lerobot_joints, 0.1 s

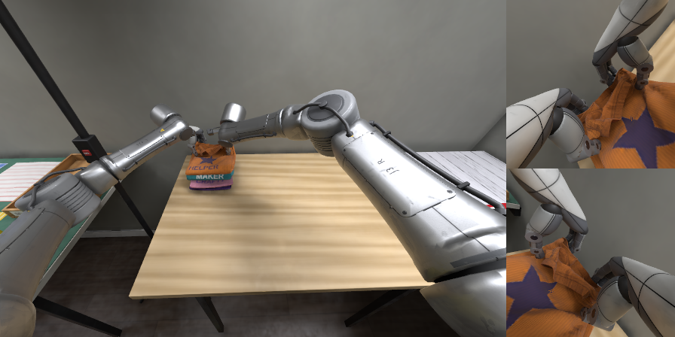R joints 98 14 -108 58 80 -38 59, 825 99 90, 1 0 -100, 94 33 1, 27, tips 15 29 133, 25 73 135, 6 72 135, -12 72 131. L joints 61 42 -48 78 55 -64 24, 823 222 90, 1 0 -100, -95 33 -1, 30, tips 15 -28 134, 25 -74 135, 6 -74 135, -11 -74 132. Torso joints 632. Base. Camera 142 0 560, 76 -2 -65, -3 -100 0
{"right_j1.pos": 97.9, "right_j2.pos": 14.2, "right_j3.pos": -107.6, "right_j4.pos": 58.1, "right_j5.pos": 80.4, "right_j6.pos": -38.4, "right_j7.pos": 59.5, "right_grip.pos": 26, "right_thumb_x.pos": 15.1, "right_thumb_y.pos": 28.9, "right_thumb_z.pos": 133.4, "right_index_x.pos": 24.8, "right_index_y.pos": 72.6, "right_index_z.pos": 135.0, "right_middle_x.pos": 6.5, "right_middle_y.pos": 72.2, "right_middle_z.pos": 134.9, "right_ring_x.pos": -11.6, "right_ring_y.pos": 72.2, "right_ring_z.pos": 131.4, "left_j1.pos": 60.5, "left_j2.pos": 41.8, "left_j3.pos": -47.6, "left_j4.pos": 78.3, "left_j5.pos": 54.6, "left_j6.pos": -63.6, "left_j7.pos": 24.2, "left_grip.pos": 29, "left_thumb_x.pos": 14.8, "left_thumb_y.pos": -27.7, "left_thumb_z.pos": 133.6, "left_index_x.pos": 24.6, "left_index_y.pos": -73.6, "left_index_z.pos": 135.0, "left_middle_x.pos": 6.4, "left_middle_y.pos": -73.8, "left_middle_z.pos": 135.4, "left_ring_x.pos": -11.4, "left_ring_y.pos": -74.5, "left_ring_z.pos": 131.7, "t1.pos": 632.2, "forward.pos": 0.0, "left.pos": 0.0, "turn_left.pos": 0.0}

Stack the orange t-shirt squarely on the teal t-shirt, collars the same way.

{"right_j1.pos": 97.8, "right_j2.pos": 14.3, "right_j3.pos": -107.8, "right_j4.pos": 58.2, "right_j5.pos": 79.0, "right_j6.pos": -37.5, "right_j7.pos": 60.7, "right_grip.pos": 34, "right_thumb_x.pos": 14.1, "right_thumb_y.pos": 24.6, "right_thumb_z.pos": 133.9, "right_index_x.pos": 24.7, "right_index_y.pos": 76.4, "right_index_z.pos": 135.6, "right_middle_x.pos": 6.4, "right_middle_y.pos": 76.5, "right_middle_z.pos": 135.5, "right_ring_x.pos": -11.6, "right_ring_y.pos": 77.1, "right_ring_z.pos": 131.4, "left_j1.pos": 60.3, "left_j2.pos": 41.6, "left_j3.pos": -47.4, "left_j4.pos": 78.0, "left_j5.pos": 54.1, "left_j6.pos": -62.5, "left_j7.pos": 24.2, "left_grip.pos": 35, "left_thumb_x.pos": 14.0, "left_thumb_y.pos": -24.4, "left_thumb_z.pos": 134.6, "left_index_x.pos": 24.7, "left_index_y.pos": -76.9, "left_index_z.pos": 135.6, "left_middle_x.pos": 6.4, "left_middle_y.pos": -77.5, "left_middle_z.pos": 135.4, "left_ring_x.pos": -11.4, "left_ring_y.pos": -77.6, "left_ring_z.pos": 131.7, "t1.pos": 632.2, "forward.pos": 0.2, "left.pos": 0.1, "turn_left.pos": 0.0}
